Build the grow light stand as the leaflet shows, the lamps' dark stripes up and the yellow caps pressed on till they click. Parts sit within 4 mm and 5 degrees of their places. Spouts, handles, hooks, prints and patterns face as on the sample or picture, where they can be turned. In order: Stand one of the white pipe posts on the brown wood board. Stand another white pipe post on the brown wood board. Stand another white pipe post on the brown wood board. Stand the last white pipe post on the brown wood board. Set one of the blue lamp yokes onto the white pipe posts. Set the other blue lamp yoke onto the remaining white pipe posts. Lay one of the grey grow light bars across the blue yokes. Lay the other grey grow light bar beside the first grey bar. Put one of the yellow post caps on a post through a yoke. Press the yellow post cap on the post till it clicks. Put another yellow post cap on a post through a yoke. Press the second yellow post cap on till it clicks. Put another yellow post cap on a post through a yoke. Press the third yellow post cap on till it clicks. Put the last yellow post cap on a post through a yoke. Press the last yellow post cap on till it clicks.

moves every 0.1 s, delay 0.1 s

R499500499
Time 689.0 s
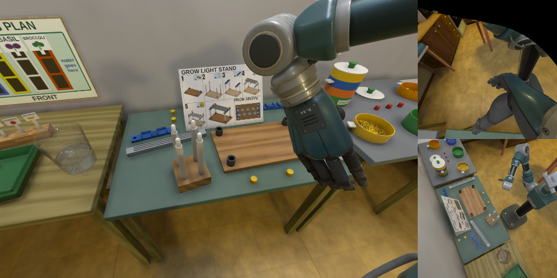C543 R560554305574564521496535406096t515488623i521606624m504606625r487607622l472604602e581489274 E486543

R499498499
R499495498e501496500
R499489498e501490500
R499485498e501485501
R499480499e502482501
R499476499e502479500
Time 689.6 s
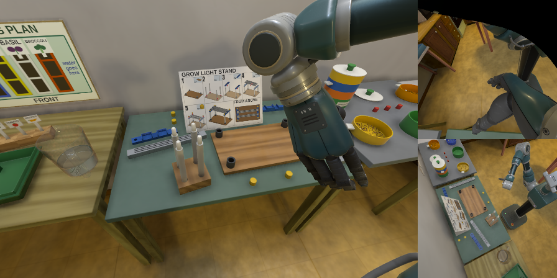C543 R560554305574564521496535406096t515488623i521606624m504606625r487607622l472604602e581487274 E486543

R499472499e502477498
R499473498e501477498
R499475498e501478499
R499477499e501479500
R499479499e501480500
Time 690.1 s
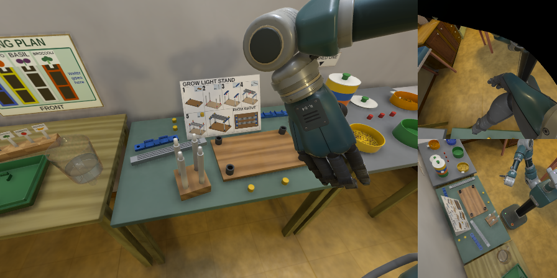C543 R560552305574564521496535406096t515488623i521606624m504606625r487607622l472604602e581487273 E486543

R499480499e502481501
R499479498e502480500
R500479499e502479500
R499478499e501479500
R499478499e501480500
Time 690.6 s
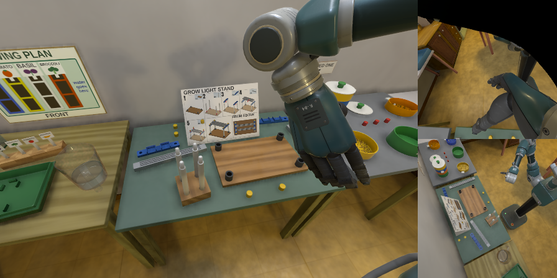C543 R560552305574564521496535406096t515488623i521606624m504606625r487607622l472604602e581487273 E486543

R499479498e502480500
R499478498e502479500
R499477498e502479500
R499477499e501479500
R499478499e501479500
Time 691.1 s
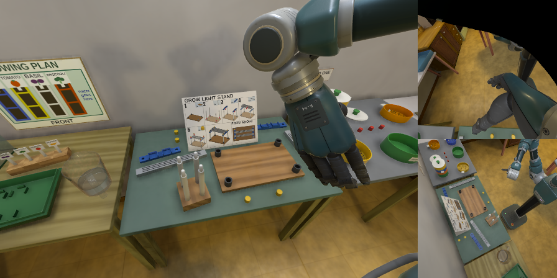C543 R560552305574564521496535406096t515488623i521606624m504606625r487607622l472604602e581487273 E486543

R499479498e501479500
R499478498e502480500
R499478498e502480500
R499479499e502480501
R499479499e501479501
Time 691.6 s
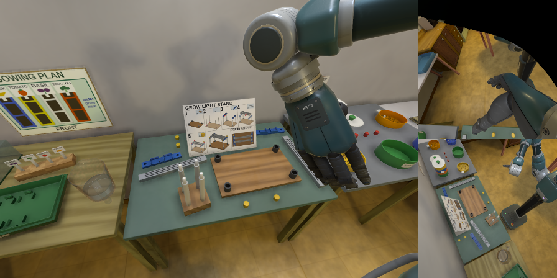C543 R560552305574564521496535406096t515488623i521606624m504606625r487607622l472604602e581487273 E486543

R499479498e502479501
R499481498e502479502
R499485498e501482502
R499490499e501489501
hold
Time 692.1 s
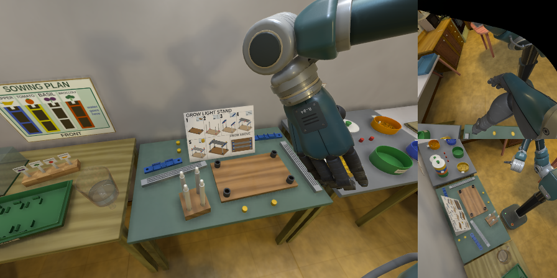C543 R560554305574564521496535406096t515488623i521606624m504606625r487607622l472604602e581488274 E486543

hold
R499499498
hold
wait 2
R500500499502501500500
R502502501504502499500e506504501
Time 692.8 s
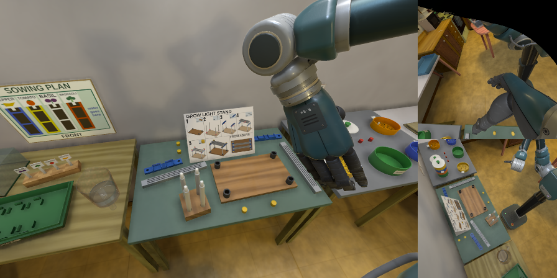C543 R560554305574564521496535406096t515488623i521606624m504606625r487607622l472604602e581488273 E486543

R504505502506504499500
R506507504508506499500e512509502
R508509505511508499500e516513502
R510512507514510499500e519515502
R511515507516512499500e520517501
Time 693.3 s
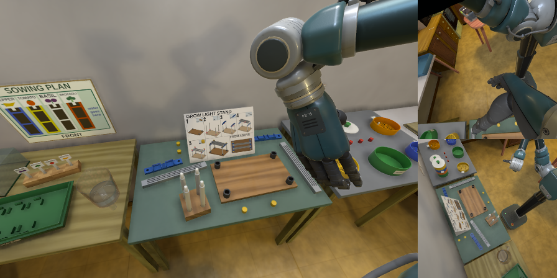C543 R563557308577560522488548413096t515488623i521606624m504606625r487607622l472604602e587493274 E486543

R511517508518514499500e522520501
R511520509520516500500e524524500
R512523510522519501500e526527499
R511526511523521502500e527530499
R510528511524523503500e527533498
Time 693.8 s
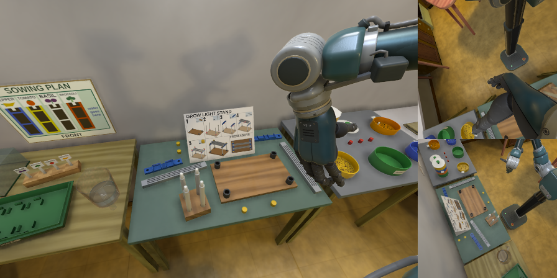C543 R570568313583552518466574442096t515488623i521606624m504606625r487607622l472604602e599505275 E486543

R508531511524525504500e527537497
R506533511525527505500e527541496
R503535511525528507500e526544495
R500537511525530509500e525546493
R497538512525532512500e522548491
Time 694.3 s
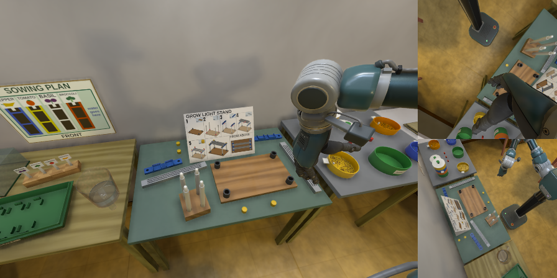C543 R574585319583556501444583500096t515488623i521606624m504606625r487607622l472604602e611525273 E486543

R493538512525533514500e520552489
R489537513524534516500e517554488
R486536513522534518500e514554486
R483534514521534520500
R479531515520534521500e507558486
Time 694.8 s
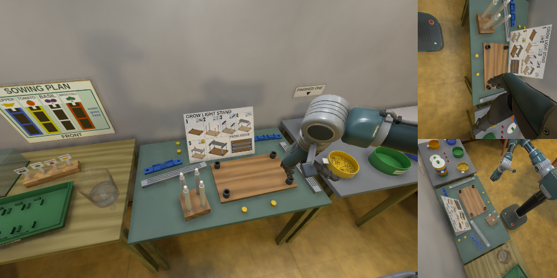C543 R569605326560579485446554565096t515488623i521606624m504606625r487607622l472604602e618550267 E486543

R477527515519534523500e502556485
R476523515517533524500e500553483
R475519514516532526500e496556481
R475515514515530526500e494552481
R475511513514528527500e491546481
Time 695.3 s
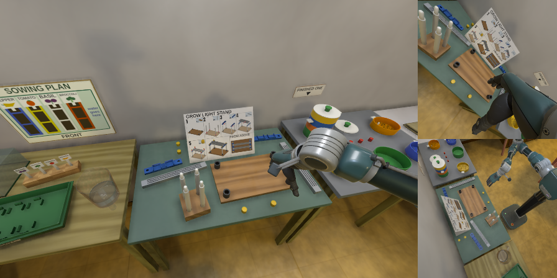C543 R557619334513599491482511598096t515488623i521606624m504606625r487607622l472604602e618576260 E486543

R476507512512527527500e489543481
R478503510511525527500e487541480
R480500509510523526500e486537482
R482498508509520524500e486533483
R483496507508518523500e486529484
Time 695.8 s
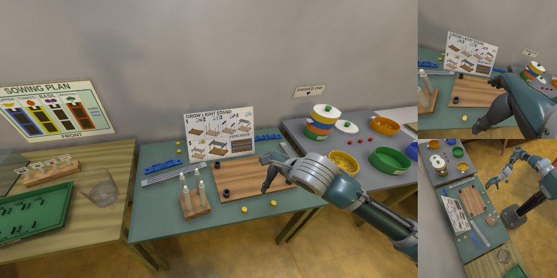C543 R544622342468593516527492596096t515488623i521606624m504606625r487607622l472604602e611596251 E486543

R485495506507516522500e486525485
R488495504506514520500e487522486
R490494503505512517500e489518488
R491494502505510515500e489515489
R493494501504508512500e491512491
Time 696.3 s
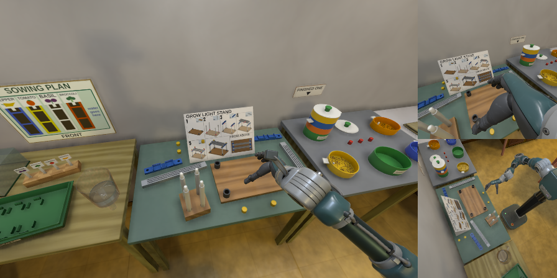C543 R537618346445574538553496585096t515488623i521606624m504606625r487607622l472604602e604607246 E486543

R494496500503506510500e493509492
R496497500502504507500e495506495
R497498500501502504500e497503496
hold
hold
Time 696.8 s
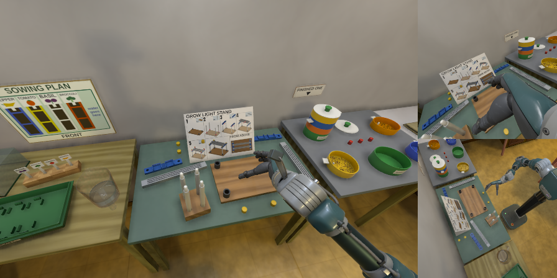C543 R535617347438564545560500580096t515488623i521606624m504606625r487607622l472604602e602610243 E486543

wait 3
R498499498
hold
hold
R499499499
hold
E500501
E498512
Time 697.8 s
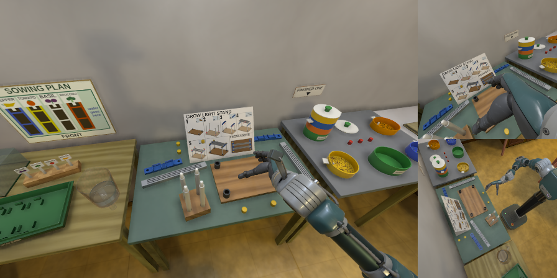C543 R535617346439564545560500580096t515488623i521606624m504606625r487607622l472604602e602610243 E486543

E495528
E494539
E495533
hold
hold
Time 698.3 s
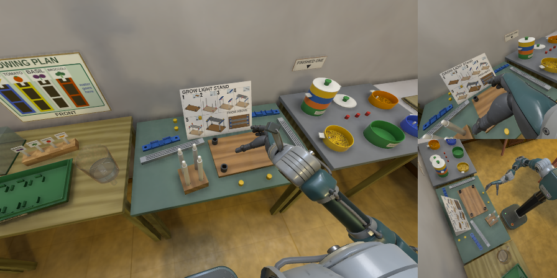C551 R532614349438564544558500582096t515488623i521606624m504606625r487607622l472604602e601608248 E485551

hold
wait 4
Ri499500500m500495500r500499500
Ri497500500m500471496r500482501l500495503
Ri495500500m501446477r501452490l503467506
Ri495500500m502447460r502437461l507440489
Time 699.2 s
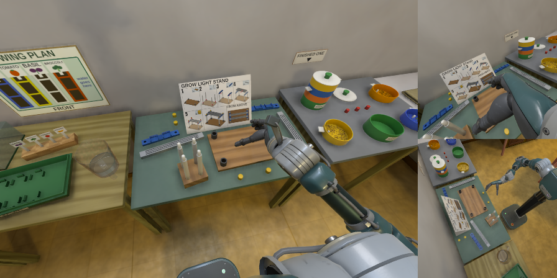C552 R532614349437564544558500582094t515488623i519606624m504588624r488596623l472601604e601608248 E485552

Rm502468455r502456449l507442460
Rr501482461l502470454
Rr501498480l500494469
Rl501502489
Rm500500499r500500495l501500496
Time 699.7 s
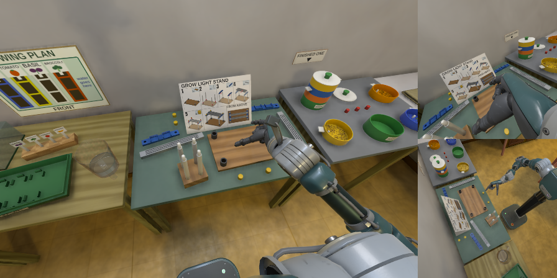C552 R532614349437564544558500582072t515488623i515605624m506544575r490540569l478539562e601608248 E485552

Rr500500498
Rl500500499
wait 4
R492504499500501500500t500503501i500491502
R483509498t500509502i500486502
R473515497500502500500t500511501i500484501
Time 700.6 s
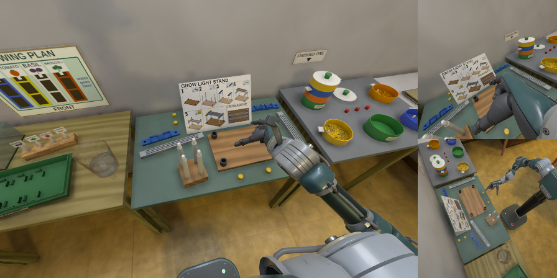C552 R530615349438564544558500581068t515489623i515600625m506544575r490540566l479539560e598611249 E485552

R465520497500503500500t500511500i500488500e469529504
R460523496500505500500t500510500i500489500e460533503
R457524495500506500500t500511500i500488500e453534500
R456524491500508500500t500513500i500488500e447532493
R457523488501510500500t500511500i500488500e446528488
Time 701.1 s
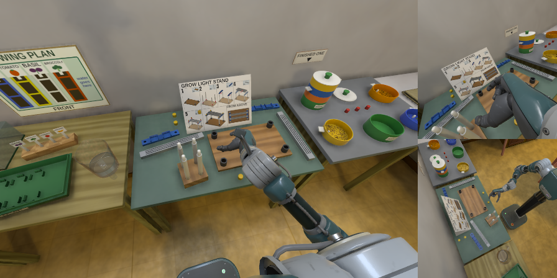C552 R512626348441564549564500577040t515507625i515579626m506544575r490540566l479539560e576627249 E485552

R461522485501510499500t500510500i500495500e451521485
R466521485500508499500t500509500i500494500
R475517490500506500500t500509500
R484514495500504500500t500502499i500494499
R493507498t501513497i502483496m500500497r500501498l500501498
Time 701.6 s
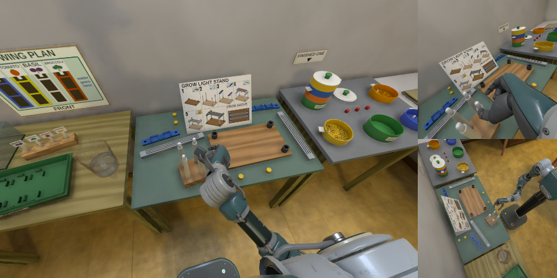C552 R496637343449564557575500566019t515522625i515569626m506543574r490540566l479539560e557635243 E485552

Rt500503500i499500500m500500499r500501500l501500500
R500500499t500508499i500495499r500500499l501500500
Rt499497502i499509502m500500502r500500501
Rt499498501
hold
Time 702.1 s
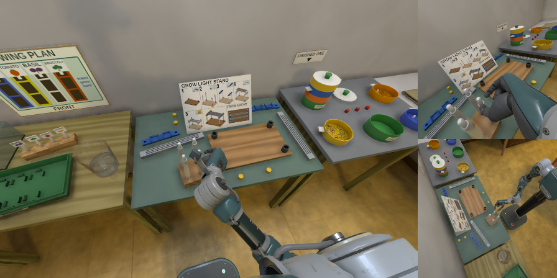C552 R495638343450565558575500566011t515528624i516564625m506543574r490540566l479539559e556635243 E485552

Rt500499500
hold
hold
R497504502t500502500i500498500
R495508505
R493511506
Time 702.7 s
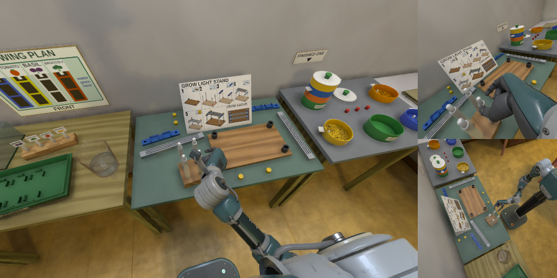C552 R494640344450565558575499566013t515527625i516566626m506544575r490540566l479539559e556635244 E485552

R493510507
R493508506
R494505505
R496503502
hold
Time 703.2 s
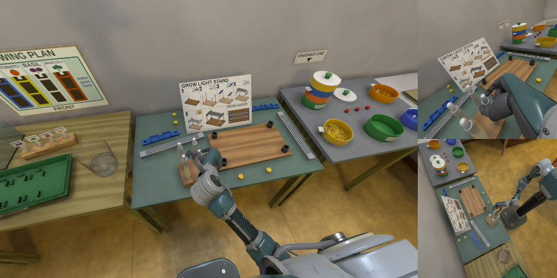C552 R492644347450565558575500566012t515528625i516566626m506544575r490540566l479539559e553635245 E485552

hold
Rt500503500i500497500
Rt500505500i500495500
Rt500505500i500494500
Rt500505500i500494500
Rt500505500i501494500
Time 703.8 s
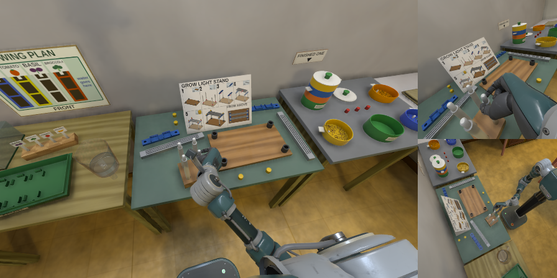C552 R492644347450565558575500566005t515533625i516561626m506544575r490540566l479539559e553635245 E485552

Rt500503500i500497500
Rt500505498i501494498m500500499r500500499
Rt501509497i502490496m500500497r500500497l500500498
R499498499t501513495i502486494
R499493499i502487495m500500497r500500497l501500497e503499505
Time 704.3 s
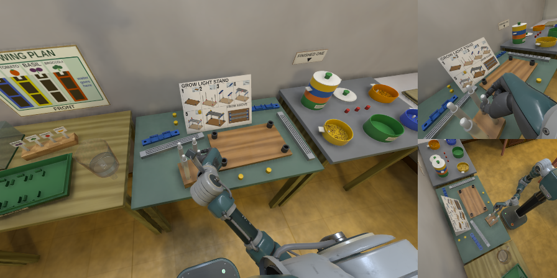C552 R492644347450565558575500566002t515534624i516558626m506544573r490540564l479539558e553635245 E485552

R499487499t501514496m500500497r500500497e502500507
R500483499m500500497r500500497l501500498
R500483498m500500497r500500497l500500498
R499487499
Rt502513496m500500497r500500497l500500498
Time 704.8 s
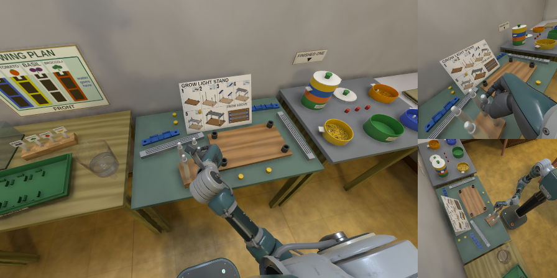C552 R492637347450565557575500566001t515535624i516558625m506544568r490540560l479539555e553635248 E485552

hold
hold
R500489498m500500497r500501498l500501498
R501480499
R506476504
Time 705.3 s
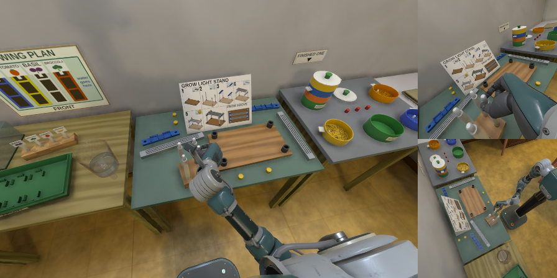C552 R492634347450565558575500566002t515535624i516558625m507544565r490540557l479540552e552636249 E485552

R513480510m500501498r499502499l500501499
R525485519e517495518
R534490525499500500500e526492520
R539492529
R540492530
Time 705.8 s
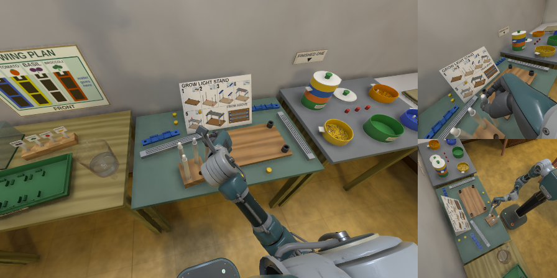C552 R503626356450565557575501566002t515535624i516558625m507545562r490542556l478541551e560633257 E485552

R540492530
R540493530e528486517
R540495530500500500500
R540496531
R539498531499500500500
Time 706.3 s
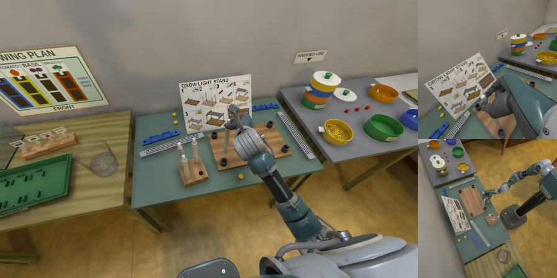C552 R524623372449565556575501566002t515535624i516558625m507545562r490542556l478541551e573627265 E485552

R539500531e522484515
R540501531
R540502531
R540501531500500500500
R539502531
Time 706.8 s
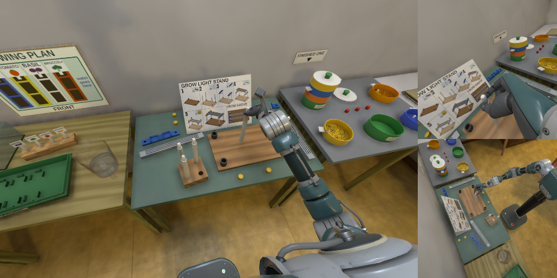C552 R545624389449566555575502566002t515535624i516558625m507545562r490542556l478541551e582619272 E485552

R539502531
R539503531e512481520
R540503531
R540503531t503514495i502488496r500501500l500501500
R539504531499500499500
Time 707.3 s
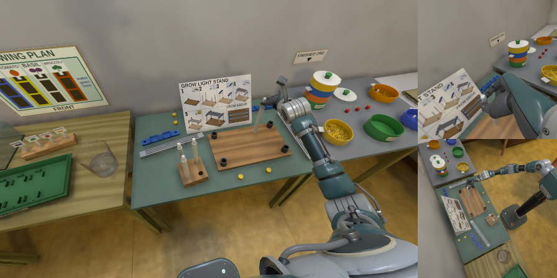C552 R566626405448566555575503567002t515535624i516558625m507545562r490542556l478541551e587610282 E485552

R539504531
R538505531
R536505529500501500500
R528505522
R518506513
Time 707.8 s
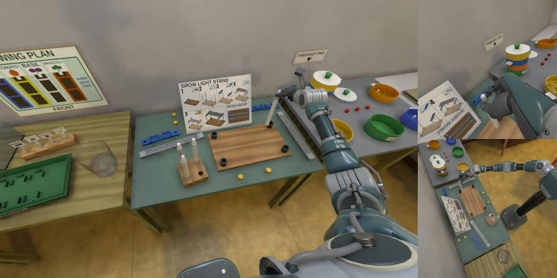C552 R586628421448566554574504567002t516535624i516559626m507545562r490543556l478542551e585600295 E485552

R507504505
hold
hold
hold
R499499498
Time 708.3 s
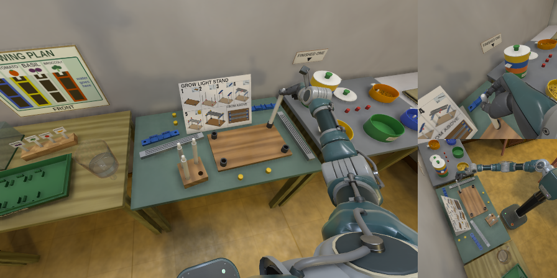C552 R589630424448566554575503567002t516535624i516559626m507545562r490543556l478542551e584599298 E485552

hold
hold
hold
hold
hold
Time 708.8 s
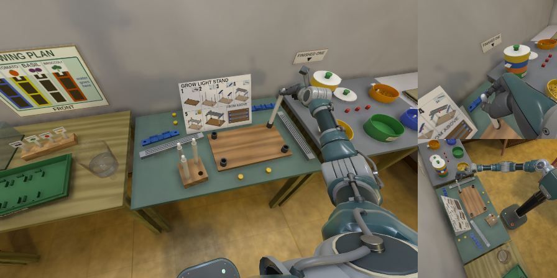C552 R589630424449566554575503566002t516535624i516559626m507545562r490543556l478542551e584599298 E485552

hold
Rt502512496i502486495
hold
hold
R498499497502500499500
R497501496503500498500
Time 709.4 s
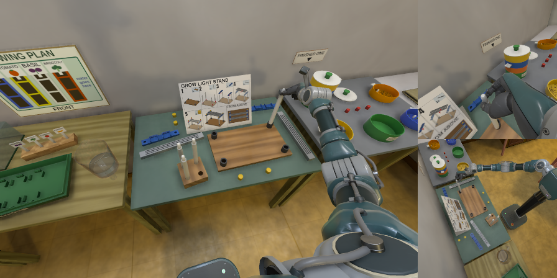C552 R589630424449566555575503566002t516535624i516558626m507545562r490543556l478542551e584599297 E485552

R497503496503500498500
R498505497503500498500
R499506498
R499507498
hold
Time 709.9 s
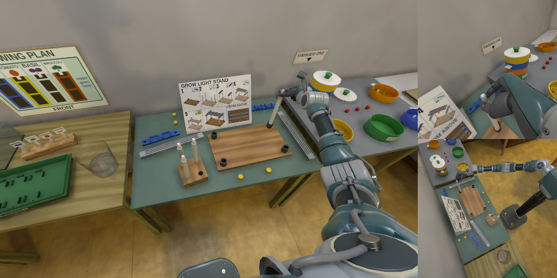C552 R589632424451565558575498566002t517535624i516558626m507545562r490543556l478542551e584601296 E485552

hold
Rt499512496
hold
hold
R498503497500500499500
R498500497502500499500
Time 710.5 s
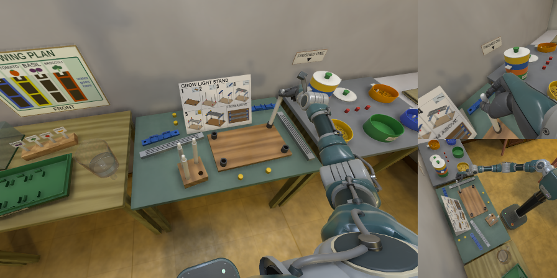C552 R590632424451564558575497566002t517535624i516558626m507545562r490543556l478542551e584601297 E485552

R498501498502500499500
R498502498502500499500
R498505497
R498507497
hold
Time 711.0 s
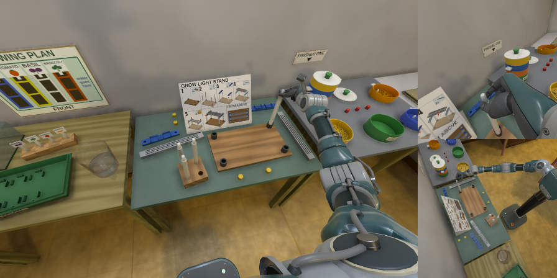C552 R590632424451563561575494566002t517535624i516558626m507545562r490543556l478542551e583602296 E485552

R498507498t497512496
hold
hold
hold
R497503497501500499500
R497501496503500498500
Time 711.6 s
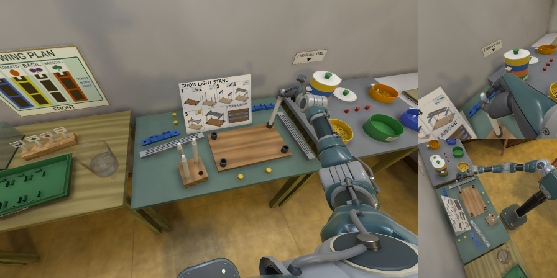C552 R590632425452563561575493566002t518535624i516558626m507545562r490543556l478542551e583602296 E485552

R497501496503500498500
R498502497502500499500
R498505497
R498507497
R498507497500500499500t496511496i503485495
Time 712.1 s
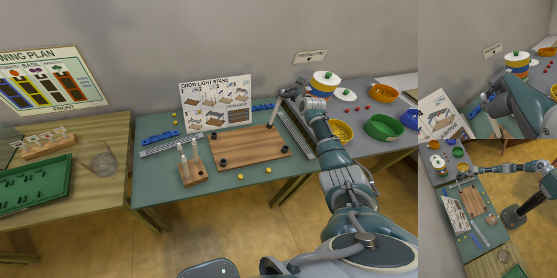C552 R590632424453561564575489566002t518536624i516559626m507545562r490543556l478542551e583604294 E485552

R498507498
hold
hold
hold
R498504497501500499500t494510497
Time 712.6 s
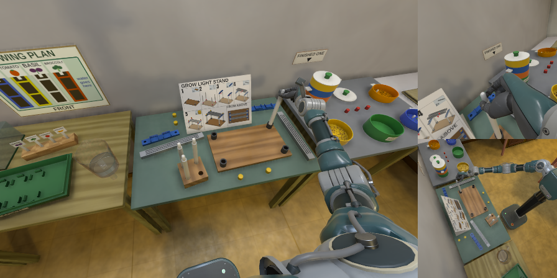C552 R590632425453560564575488565001t518536624i517559626m507545562r490543556l478542551e583604295 E485552

R497502496503499498500
R497502496503499498500
R498503497502500498500
R498506497
R498508497
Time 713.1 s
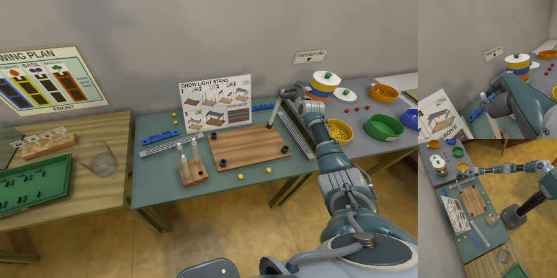C552 R589632424454558567574484565001t518536624i517559626m507545562r490543556l478542551e583605293 E485552

R498509497
hold
Rt492509497
hold
hold
R498505497501500499500
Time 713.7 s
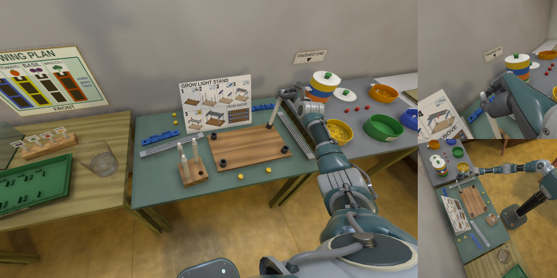C552 R590632424454558567574484565001t519537624i517560626m507545562r490543556l478542551e583605293 E485552

R497503497503500498500
R497503497503500498500
R497504497
R498507497
R498509497500500499500
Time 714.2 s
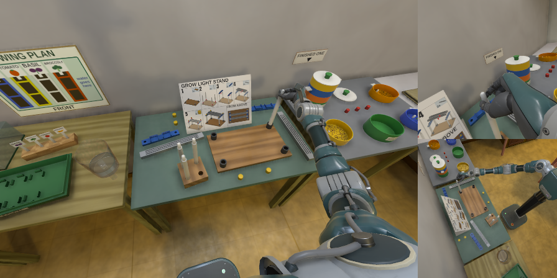C552 R589632424455556570574480564001t519536624i517560626m507545562r490543556l478542551e582607292 E485552

R498510498
hold
hold
hold
hold
R498505496501499499500
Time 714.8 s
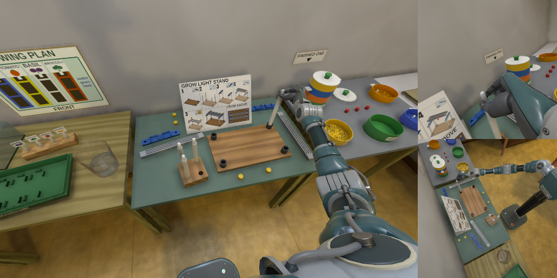C552 R590632424455555570574479564000t520537624i517560626m507545562r490543556l478542551e582606293 E485552

R498502495502499498500
R498502495503499498500
R497502496503500499500
R498505497502500499500
R497507497
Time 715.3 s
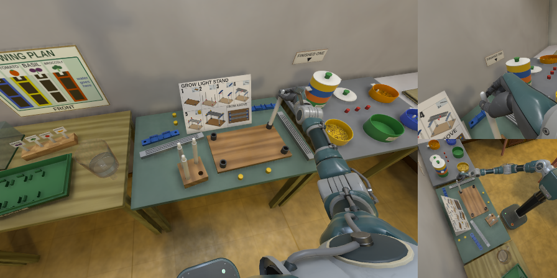C552 R589632423455552572573476563001t519537624i517560626m507545562r490543556l478542551e582608290 E485552

R499508497
hold
hold
hold
hold
R498504498501500499500
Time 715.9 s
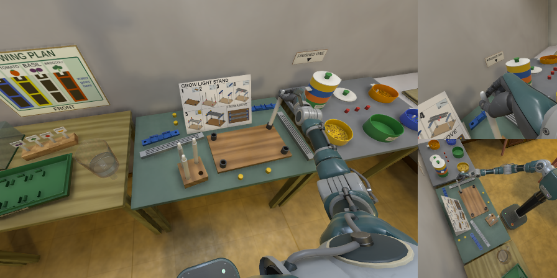C552 R590632424455552573573475563000t520537624i517560626m507545562r490543556l478542551e583607291 E485552

R498502497502500498500
R497503497502500498500
R497504497502500499500
R498507498
R499509497500500499500
